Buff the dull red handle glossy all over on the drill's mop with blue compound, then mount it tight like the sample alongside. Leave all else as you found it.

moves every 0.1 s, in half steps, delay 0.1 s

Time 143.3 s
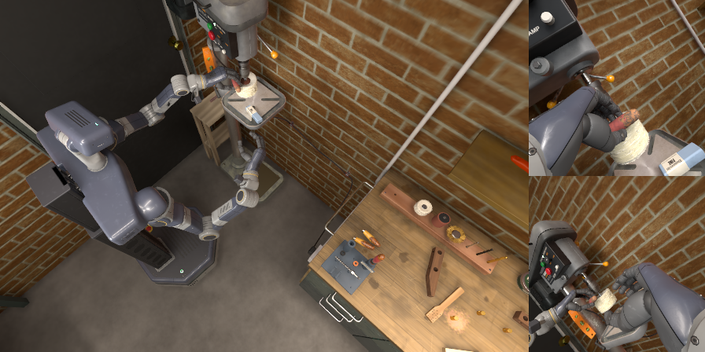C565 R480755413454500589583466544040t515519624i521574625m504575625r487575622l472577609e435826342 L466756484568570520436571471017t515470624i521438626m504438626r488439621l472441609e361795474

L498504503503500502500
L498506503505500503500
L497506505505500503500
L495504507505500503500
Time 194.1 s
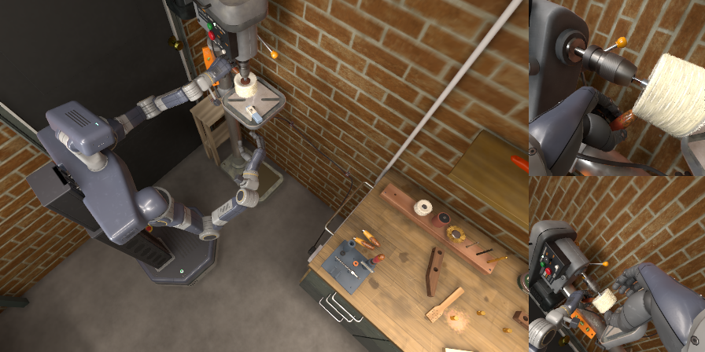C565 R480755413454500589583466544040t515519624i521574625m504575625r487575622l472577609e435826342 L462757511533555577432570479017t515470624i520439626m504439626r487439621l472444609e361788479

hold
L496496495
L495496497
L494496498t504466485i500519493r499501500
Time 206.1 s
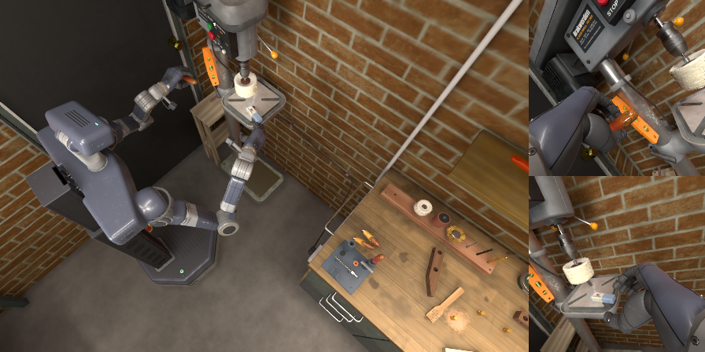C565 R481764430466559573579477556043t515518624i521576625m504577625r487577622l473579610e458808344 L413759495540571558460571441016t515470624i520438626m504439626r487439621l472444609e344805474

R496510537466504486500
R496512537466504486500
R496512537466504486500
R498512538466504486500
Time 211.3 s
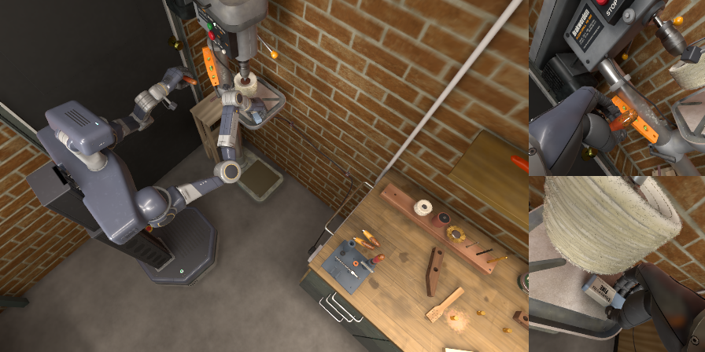C565 R486796474500600500581500559023t517527624i521567625m504566625r488564621l473563609e460774385 L413759495540571558460570441017t514470624i520438626m504439626r486440621l472444609e345805474

hold
hold
hold
hold
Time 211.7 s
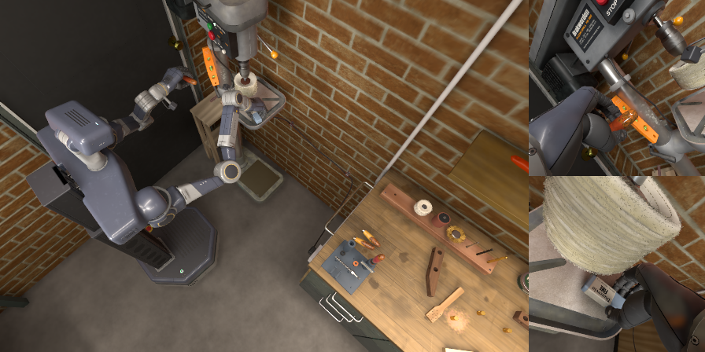C565 R486796474500600500581500559023t516527624i522566625m504565625r487564622l473562609e460774385 L413759495540571558460570441017t514470624i520439626m504439626r486440621l472444609e345805474

R499492494e503490502
R499484492e506486499
R495468479
R488456465
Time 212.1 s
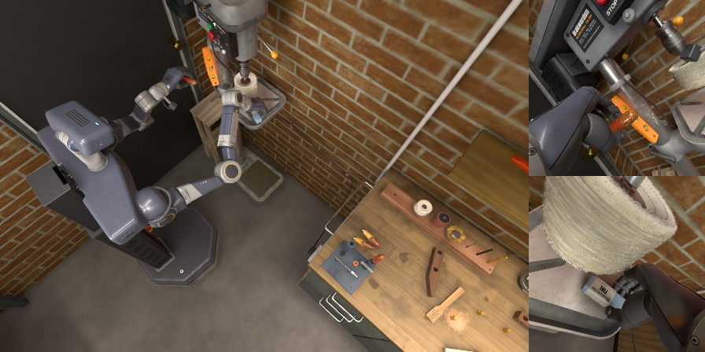C565 R486795474500600500581500559023t516527624i522567625m504566625r487564622l473562609e461772384 L413759495540571558460570441017t514470624i520439626m504439626r486440621l472444609e345805474

R475446446
R464442433
R460440435503498495500
R458440448505496489500
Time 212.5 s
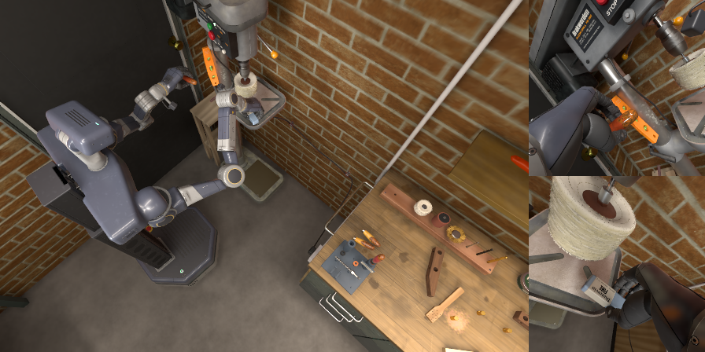C565 R482784463500600500581499559023t516527624i522567626m504566625r487564622l473562609e465772378 L413759495540571558460570441017t514470624i520439626m504439626r486440621l472444609e345805474

R457438470508494481500e511484484
R459436488513492475500e507478493
R460436498515490472500e504480498
R459438503516490470500t500532487r501495499e503482500
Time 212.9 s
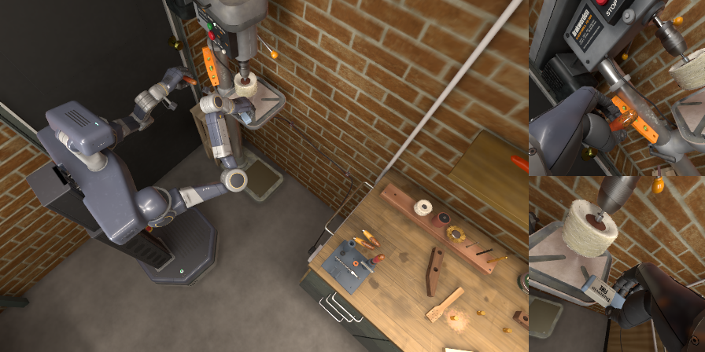C565 R474771457514599508577484562023t516527624i522567626m504566625r487564622l473562609e467769374 L413759495540571558460570441017t514470624i520439626m504439626r486440621l472444609e345805474

R459438503516490467500
R460438501516490467500 Lt502467486m500511495r501504499
R460440501516490470500
R459440503516490470500
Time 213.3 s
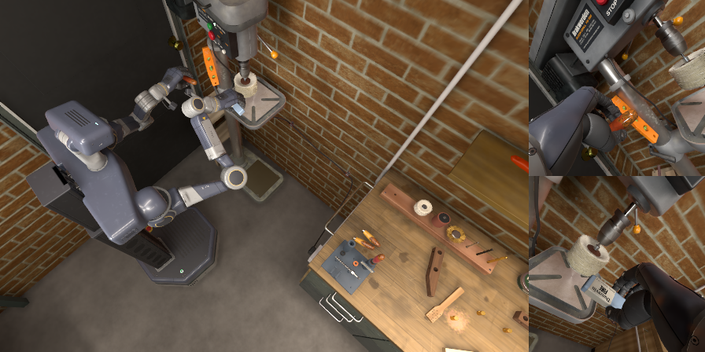C565 R466758458536591522565459564023t516527624i522566625m504566626r488564622l473562609e468765375 L413759495540571558460570441017t514470624i520439626m504439626r486440621l472444609e345805474

R459440503517490468500e502476501
R460440501517490468500e502474501
R463440501516490470500e500472500
R462440502516490470500
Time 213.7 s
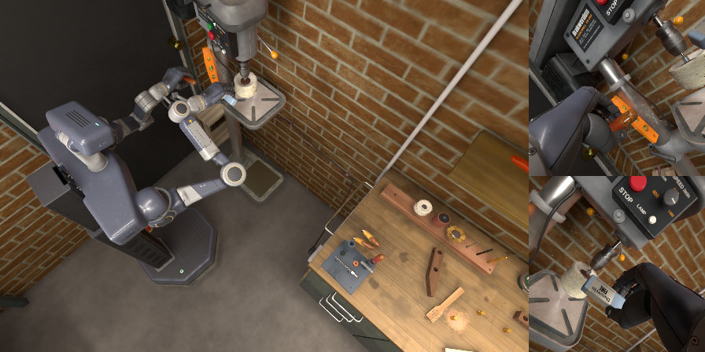C565 R458744459553576536548437561023t516527624i522566625m504566626r488564622l473562609e467759376 L413759495540571558460570441017t514470624i520439626m504439626r486440621l472444609e345805474

R463442501517490468500
R463440501517490468500
R463440501516490470500
R462442502516490470500e500474497
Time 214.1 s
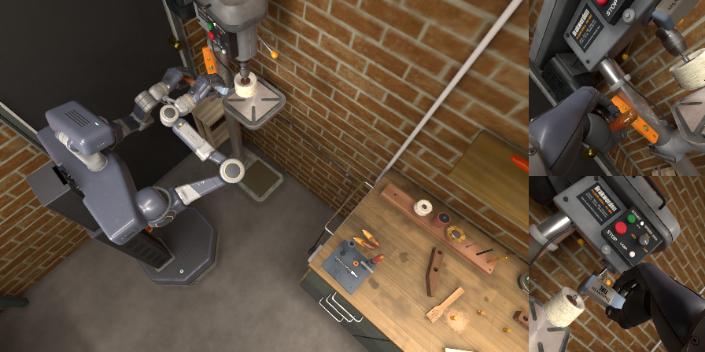C565 R451731460566557549527421555023t516527624i522566625m504566626r488564622l473562609e467754376 L413759495540571558460570441017t514470624i520439626m504439626r486440621l472444609e345805474

R464442502517490468500e500472493
R464442502517490468500
R467444506516490470500
R468444514514490473500
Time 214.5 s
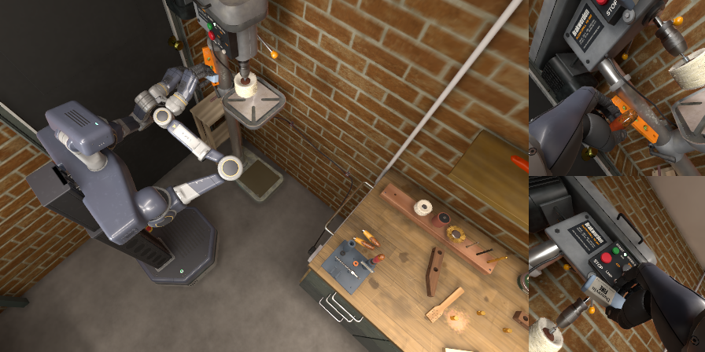C565 R443717462572534560504411545023t516527624i522566625m504566626r488564622l473562609e467748376 L413759495540571558460570441017t514470624i520439626m504439626r486440621l472444609e345805474

R473450535511494478500t499532487i499481493r500494498
R477454557508496486500e474476533
R484460572e468478541
R488466572501498498500e466482542
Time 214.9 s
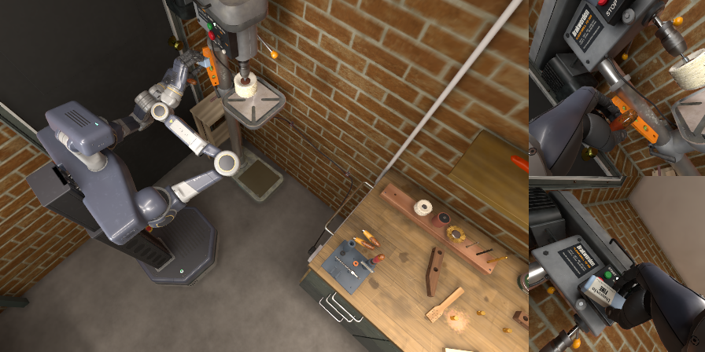C565 R437706470573517566487408537024t515527624i522566625m504565625r488564622l473562609e463743380 L413759494539571558460570441017t514470624i520439626m504439626r486440621l472444609e345805474

R494476554
R497486529
R499494509
hold
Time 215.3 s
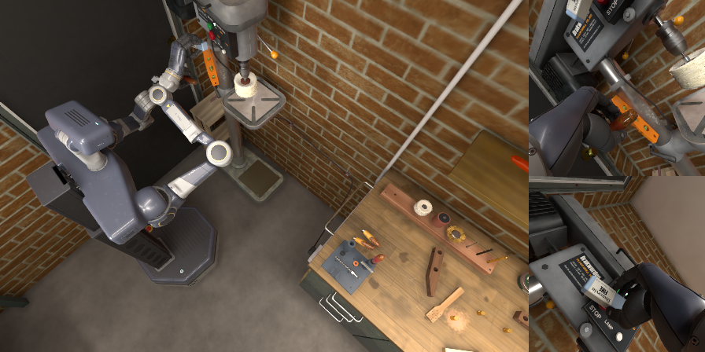C565 R435701482573516567486408537024t515527624i522566625m504565625r488564622l473562609e457740387 L413759495540571558460570441017t514470624i520439626m504439626r486440621l472444609e345805474

R500498497
R500498497
hold
hold
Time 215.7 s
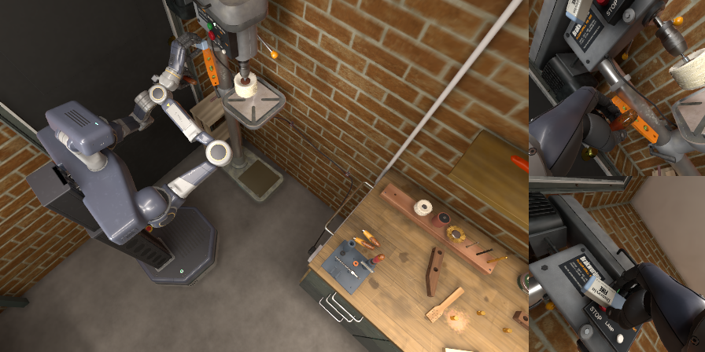C565 R435700483573516567486408537024t515527624i522566625m504565625r488564622l473562609e457741387 L413759495540571558460570441017t514470624i520439626m504439626r486440621l472444609e345805474

hold
hold
hold
hold
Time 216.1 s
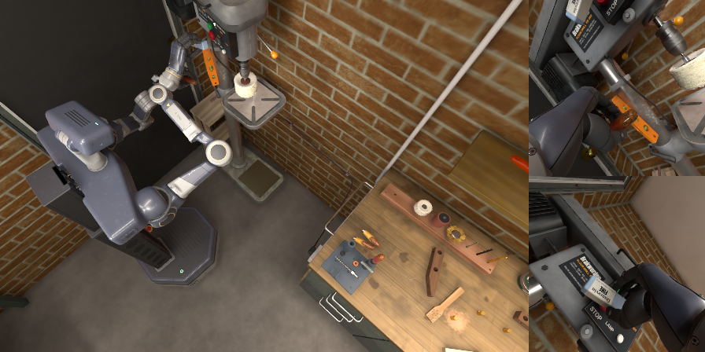C565 R435700483573516567486408537024t515527624i522566625m504565625r488564622l473562609e457741387 L413759495540571558460570441017t514470624i520439626m504439626r486440621l472444609e345805474

hold
hold
hold
hold
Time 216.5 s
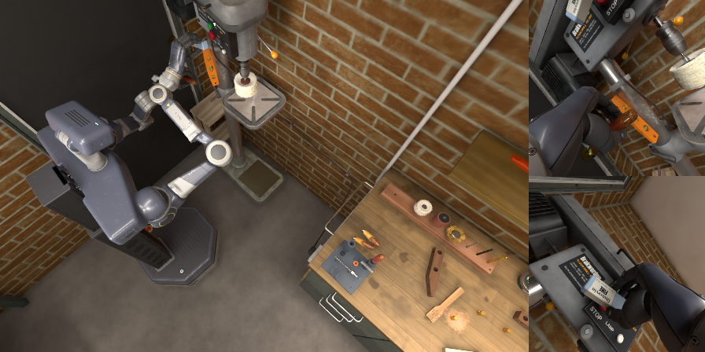C565 R435700483573516567486408537024t515527624i522566625m504565625r488564622l473562609e457741387 L413759495540571558460570441017t514470624i520439626m504439626r486440621l472444609e345805474

hold
hold
hold
hold
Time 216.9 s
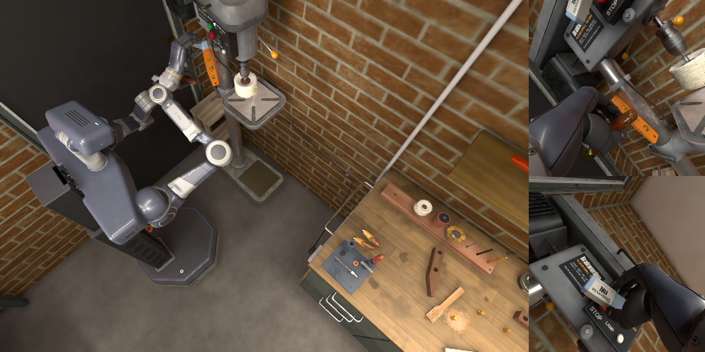C565 R435700483573516567486408537024t515527624i522566625m504565625r488564622l473562609e457741387 L413759495540571558460570441017t514470624i520439626m504439626r486440621l472444609e345805474

Lt501468487i501520492m501510496r501505498
hold
Li500519493
Li498515494
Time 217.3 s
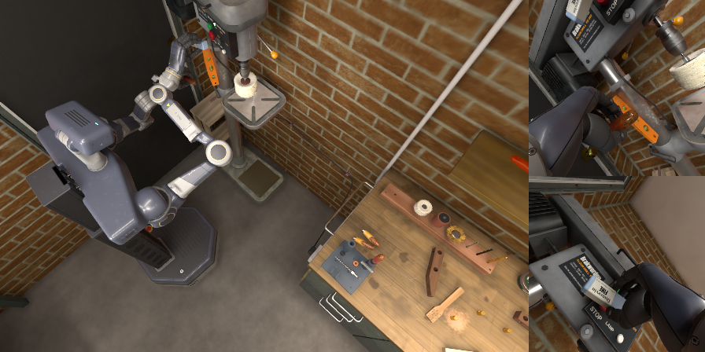C565 R435700483573516567486408537024t515527624i522566625m504565625r488564622l473562609e457741387 L413759495540571558460570441017t514471624i523439626m504439626r486439621l472444609e345805474

hold
hold
hold
hold
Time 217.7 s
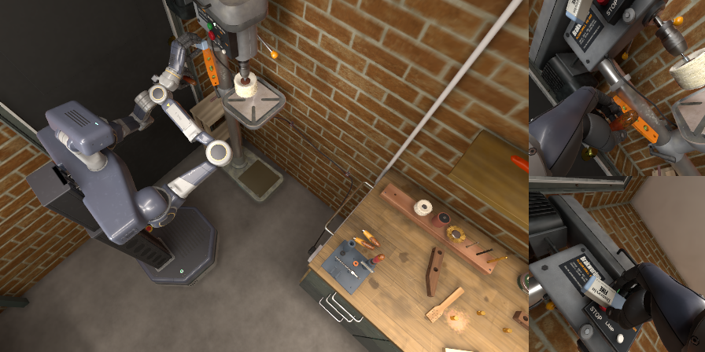C565 R435700483573516567486408537024t515527624i522566625m504565625r488564622l473562609e457741387 L413759495540571558460570441017t514471624i524439626m504439626r486439621l472444609e345805474

hold
Lt502467486i497516494
hold
hold
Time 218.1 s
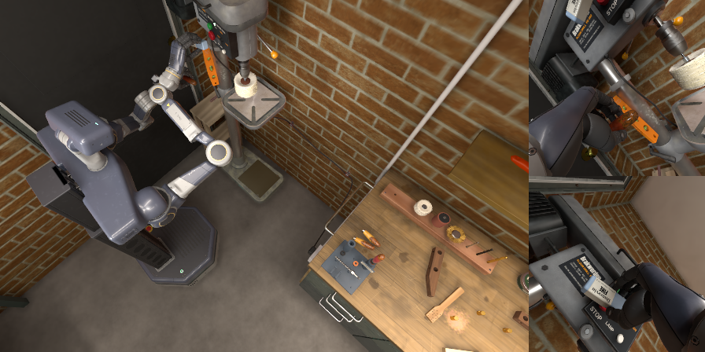C565 R435700483573516567486408537024t515527624i522566625m504565625r488564622l473562609e457741387 L413759495540571558460570441017t514471624i523439626m504439626r486439621l472444609e345805474

hold
Rt501533487
hold
Lt503467487i498518494
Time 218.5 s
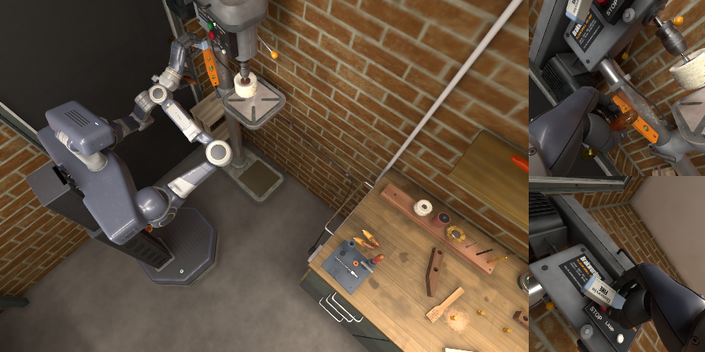C565 R435700483573516567486408537024t515527624i522566625m504565625r488564622l473562609e457741387 L413759495540571558460570441017t514470624i522439626m504439626r486439621l472444609e345805474

hold
hold
hold
hold
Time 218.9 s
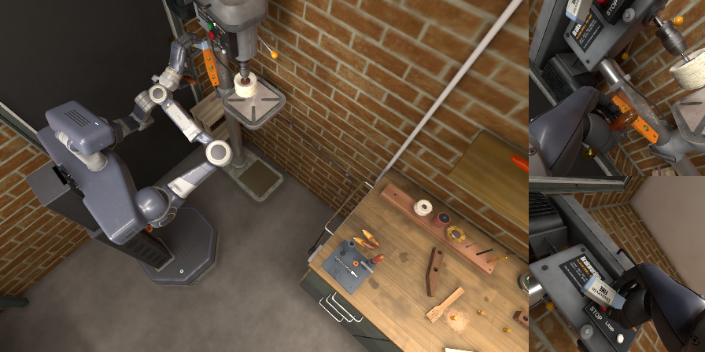C565 R435700483573516567486408537024t515527624i522566625m504565625r488564622l473562609e457741387 L413759495540571558460570441017t515470624i522439626m504438626r486440621l472444609e345805474

hold
hold
hold
hold
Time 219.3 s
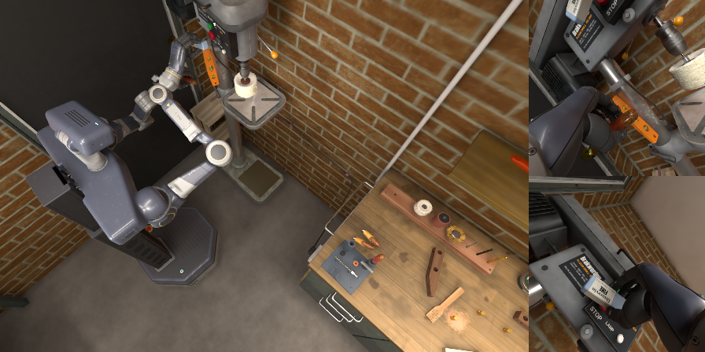C565 R435700483573516567486408537024t515527624i522566625m504565625r488564622l473562609e457741387 L413759495540571558460570441017t515470624i522439626m504438626r486440621l472444609e345805474

hold
Li498519492
hold
hold
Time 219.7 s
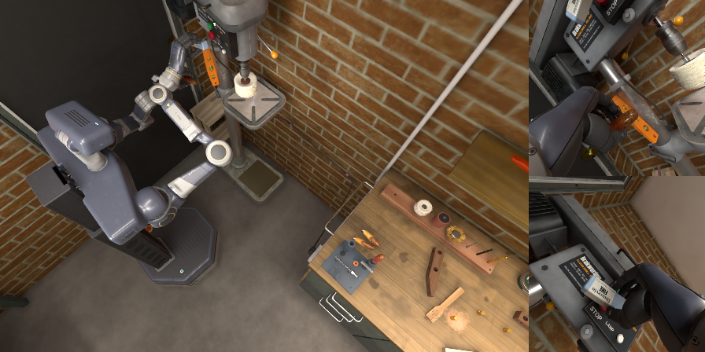C565 R435700483573516567486408537024t515527624i522566625m504565625r488564622l473562609e457741387 L413759495540571558460570441017t515470624i521439626m504439626r486440621l472444609e345805474

hold
hold
hold
hold
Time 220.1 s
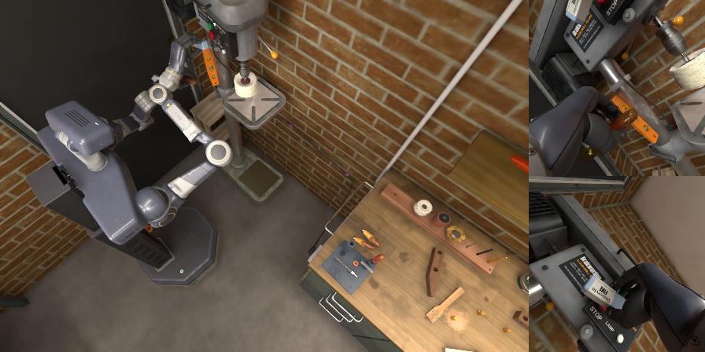C565 R435700483573516567486408537024t515527624i522566625m504565625r488564622l473562609e457741387 L413759495540571558460570441017t515470624i520439626m504439626r486440621l472444609e345805474

hold
hold
hold
hold
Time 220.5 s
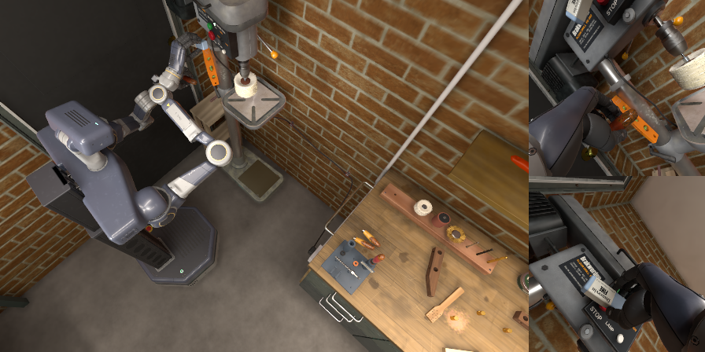C565 R435700483573516567486408537024t515527624i522566625m504565625r488564622l473562609e457741387 L413759495540571558460570441017t515470624i520439626m504439626r486440621l472444609e345805474

hold
hold
hold
hold
